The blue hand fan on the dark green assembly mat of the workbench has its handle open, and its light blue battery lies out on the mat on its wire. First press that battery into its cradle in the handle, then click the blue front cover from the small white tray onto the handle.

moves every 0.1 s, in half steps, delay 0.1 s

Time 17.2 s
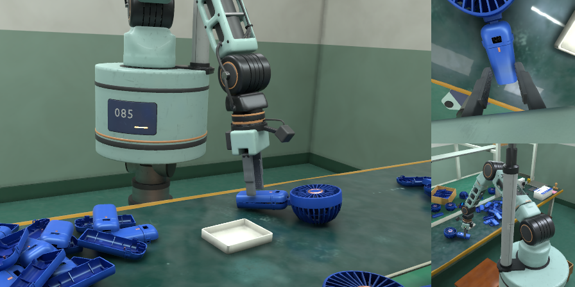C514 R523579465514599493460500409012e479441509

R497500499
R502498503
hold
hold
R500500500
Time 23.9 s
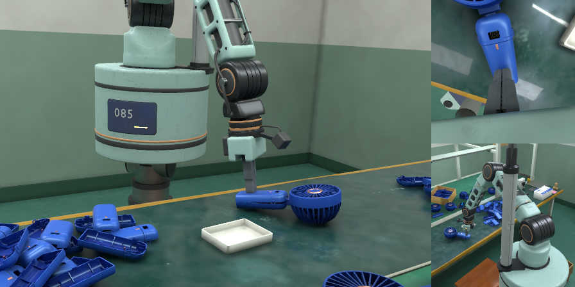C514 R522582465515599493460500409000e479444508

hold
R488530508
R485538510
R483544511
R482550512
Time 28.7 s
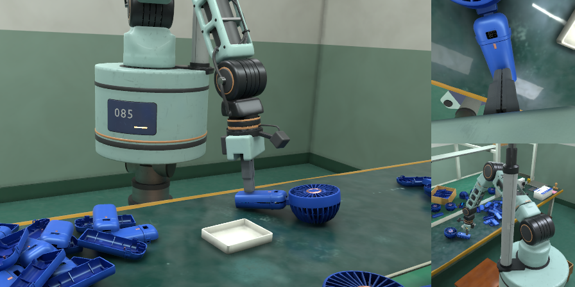C514 R521582465514599494459500409000e478443508

R493522507
R489532509
R486538512
R484546513
R483552514
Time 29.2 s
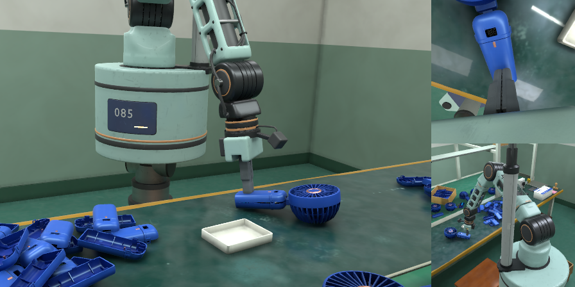C514 R521582465516598492459499409000e478443508

R482552517
hold
hold
hold
hold
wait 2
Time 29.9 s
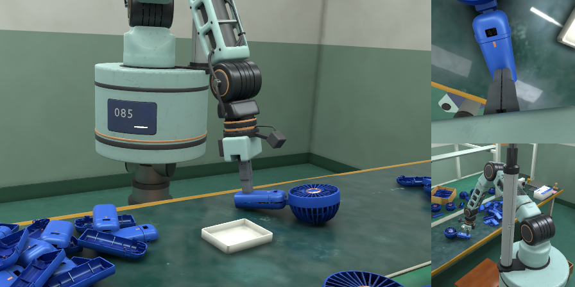C514 R521582465517598491459499409000e478443508

hold
R484552515
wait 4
R485552517
R484554520508498504500
R486554522509498503500
R487556523
hold
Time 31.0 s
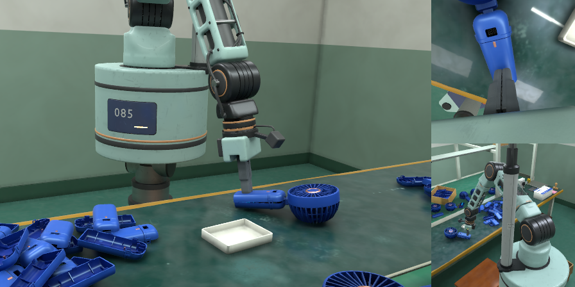C514 R520582465517598492460500408000e477443507

R487556523
hold
hold
R487556523
hold
hold
R487556523
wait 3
R491544518
R493530512506500506500
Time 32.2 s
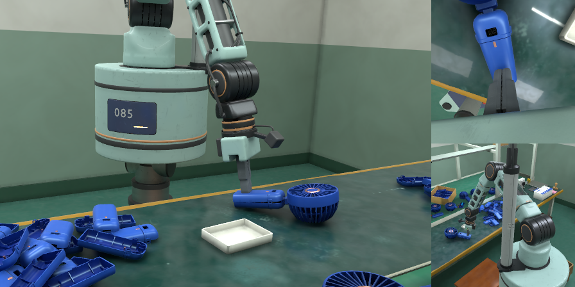C514 R520582466517598492460500409000e476443507

R499518506504500507500
R501508502
R504504499
R503504498
R503504498
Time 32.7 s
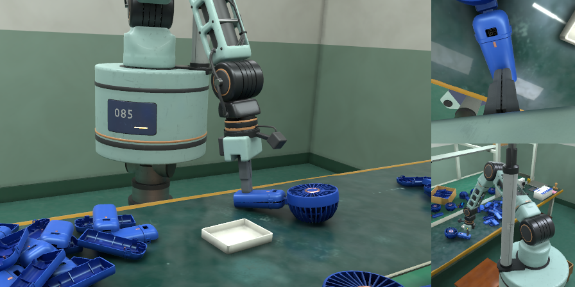C514 R520582466515599494460500409000e478443508

hold
hold
R501498502
R495494503
R487496509
R480500513
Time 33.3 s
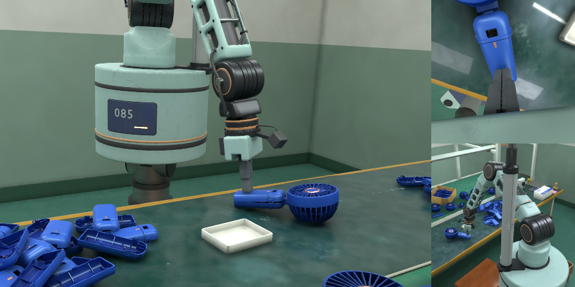C514 R520582466514599494460500408000e478443508

R483508511
R489514505
R495518503
R497520502
R497526502
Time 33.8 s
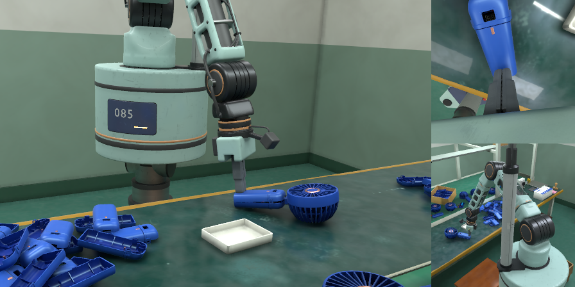C514 R517583467515599494460500408000e476442508

R496534505
R496540505
R494546506
hold
hold
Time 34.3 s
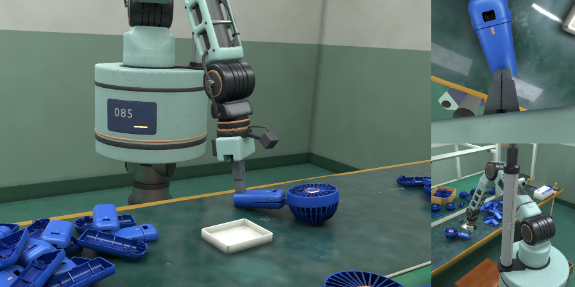C514 R517583467516598492460499408000e476443507

hold
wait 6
R496534505
R498520504
R499508503
R501494502
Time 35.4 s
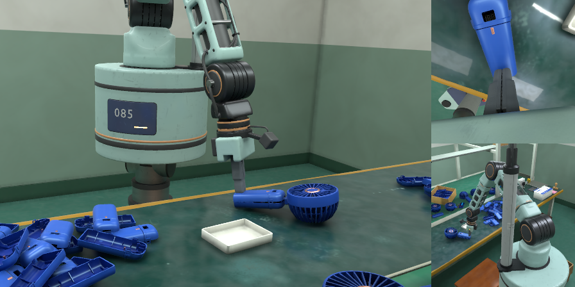C514 R517583467516599493460500408000e476443507

R511480498
R522468493
R539470483
R551480479498500501540
R548490478500500500540
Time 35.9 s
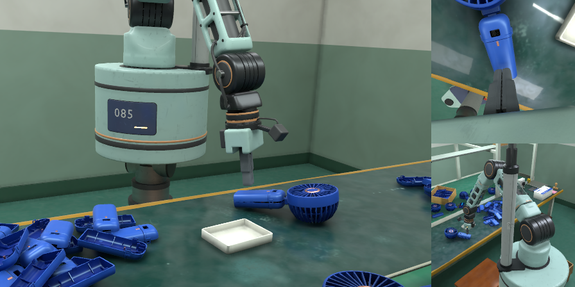C514 R522578465514599494460500408000e477440509

R538494485500500500540
R521496491500500500540
R508498497500500500527
hold
hold
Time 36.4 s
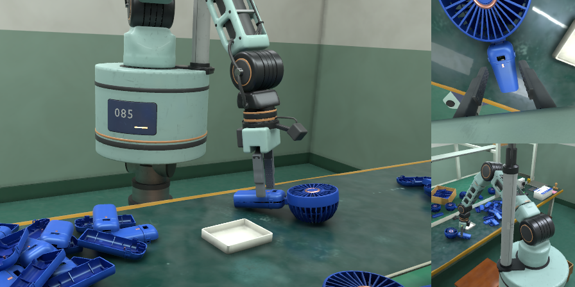C514 R528577463514599494460500408050e482442509

hold
R501500502
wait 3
R502512499
R503526498
R505532497
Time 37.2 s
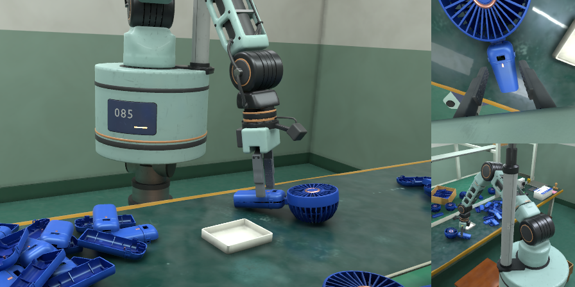C514 R528578463514599494460500408050e482443509

R505528497
R503518501
R500508500497500499500
hold
R500498500500500500460
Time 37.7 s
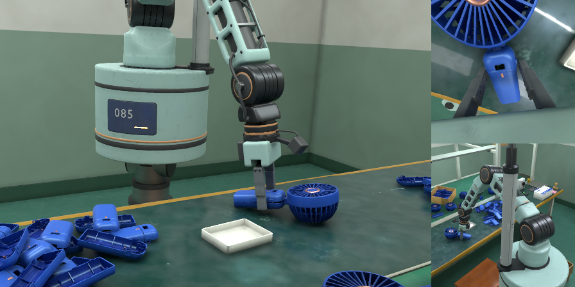C514 R529583462514599494460500408050e483447508

R500498500500500500460
R500500500500500500460
hold
R500500500500500500460
R500498500500500500490
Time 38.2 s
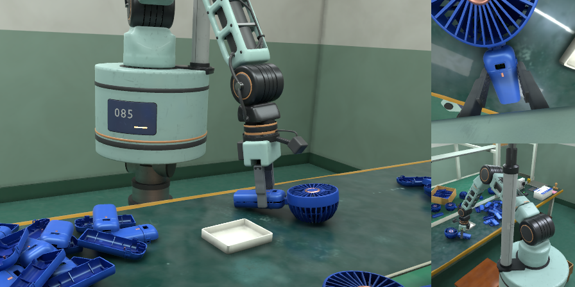C514 R529583462514599493460500408040e483447508

R500498500500500500490
R500498500500500500490
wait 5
R499496498501496504500
R498492494503494508500
R499490491504490509500
R496490491504490509500
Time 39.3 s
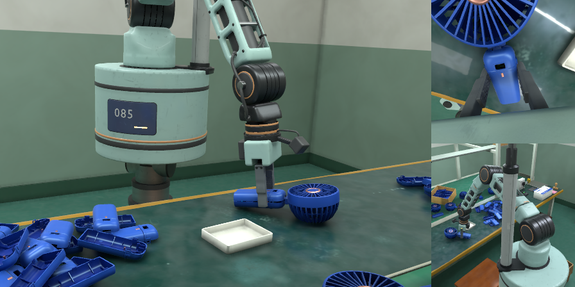C514 R529583462512599494462499408040e484447508

R497488492504488509500
R499488491504488509500
R499490488503486508500
R497494485502482506500
R497494481501476504500
